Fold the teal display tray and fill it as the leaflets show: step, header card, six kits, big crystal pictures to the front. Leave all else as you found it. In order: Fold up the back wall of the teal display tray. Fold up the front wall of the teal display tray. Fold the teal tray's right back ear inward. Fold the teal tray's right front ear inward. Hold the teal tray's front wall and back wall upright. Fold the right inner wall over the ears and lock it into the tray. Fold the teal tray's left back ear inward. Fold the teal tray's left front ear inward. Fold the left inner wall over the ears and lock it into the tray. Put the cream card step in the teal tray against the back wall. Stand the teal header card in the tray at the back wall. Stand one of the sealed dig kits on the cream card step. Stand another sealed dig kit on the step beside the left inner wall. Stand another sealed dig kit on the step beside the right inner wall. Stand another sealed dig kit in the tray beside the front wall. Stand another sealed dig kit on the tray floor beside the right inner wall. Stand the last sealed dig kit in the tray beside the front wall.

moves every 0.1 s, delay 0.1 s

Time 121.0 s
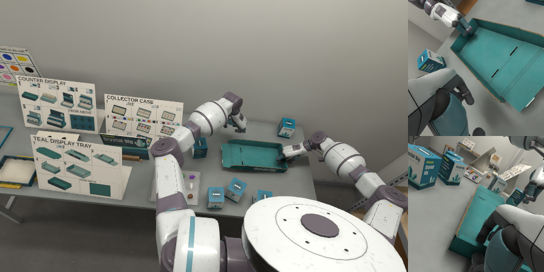C555 R645811430488599494401488506000t523542632i528567635m509556576e698719335 L566789470470592526407466514032t524478636i524406638m508446593e484723382

L500504499
hold
hold
R501501501500500500500
hold
hold
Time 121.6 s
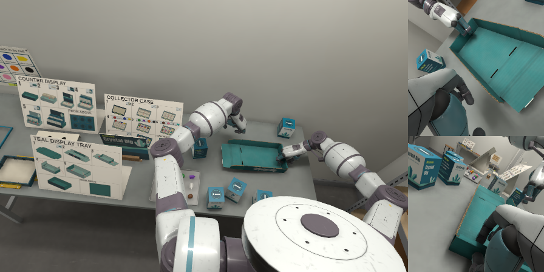C555 R645811430488599495401488505000t523542632i528567635m509556577e698719335 L566790469470592526407466514032t524478636i524406638m508446593e483724381

hold
hold
L500502499
Rt502507497i501494496
Rt501503499i500497499
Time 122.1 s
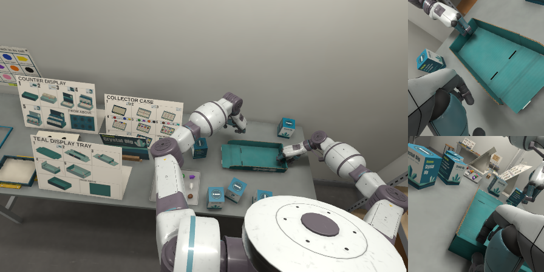C555 R645811430488599495401488506000t523542633i528567635m509556577e698719335 L566790470470592526407466514032t524478636i524406638m508446593e483724382

Rt500499500i500501500m500500501
Rm500500501
Rt500499500i500501499m500500499
Rt500499500m500500499
Rt500497500i500503500
